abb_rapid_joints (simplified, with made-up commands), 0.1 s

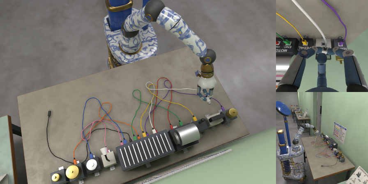R joints -16 28 19 90 -40 40 -5, 624 245 109, 55 1 -83, 39 88 27, 15, tips 0 -6 144, 11 17 140, 17 -10 96. Torso joints 402. Base. Camera 855 -258 1086, -37 15 -92, 34 94 2
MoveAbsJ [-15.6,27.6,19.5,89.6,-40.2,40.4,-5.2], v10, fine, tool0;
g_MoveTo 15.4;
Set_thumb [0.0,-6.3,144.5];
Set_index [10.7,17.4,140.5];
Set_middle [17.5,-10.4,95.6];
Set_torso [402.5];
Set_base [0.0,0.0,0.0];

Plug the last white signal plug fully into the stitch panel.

MoveAbsJ [-18.4,30.9,17.1,88.3,-44.5,40.6,-3.6], v150, fine, tool0;
g_MoveTo 0.0;
Set_thumb [0.0,7.1,136.2];
Set_index [-3.1,-2.7,127.7];
Set_middle [17.5,-10.5,95.4];
Set_base [0.0,-0.1,0.0];
